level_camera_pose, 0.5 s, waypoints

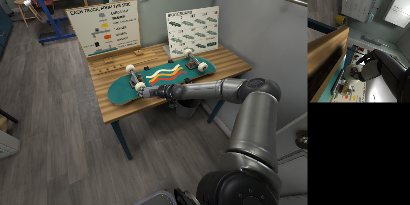R -60 531 488, -49 49 72, -87 -19 -46, 14, tips 12 21 104, 13 58 105, 5 37 55, -9 35 49. Base. Head -25 52. Camera 636, 0 79 62, 100 0 0
R485633372451549572413481454014t500500500i500500500m500500500r500500500 B500500500 E500500

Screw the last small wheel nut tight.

R485633372497528596451583474014t500499500m500499506r501499506
